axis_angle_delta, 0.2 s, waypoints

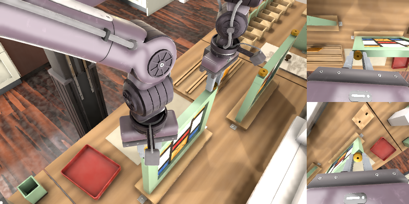R 446 -141 280, 0 0 -100, -64 -77 0, 24. L 445 145 279, 0 0 -100, -8 -100 0, 24. Base. Camera 615 -325 766, -41 48 -77, 76 65 0

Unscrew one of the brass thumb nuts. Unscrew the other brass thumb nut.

right position: 0.0 0.0 0.0; rotation: 0.01 0.11 -0.99 0.5; gripper: 3.9
left position: 0.0 0.0 0.0; rotation: 0.00 0.11 -0.99 0.5; gripper: 3.9
base: 0.0 0.0 0.0
